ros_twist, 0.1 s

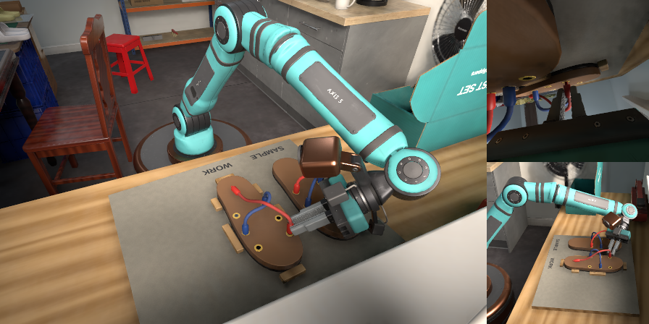R 896 110 65, -15 -85 -51, 98 -17 0, 12. Camera 1247 -94 533, -75 21 -62, 27 96 0

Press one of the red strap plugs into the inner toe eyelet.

twist: {linear: {x: -0.001, y: -0.003, z: -0.019}, angular: {x: 0.00, y: 0.00, z: 0.00}}
gripper: {position: 0.000}
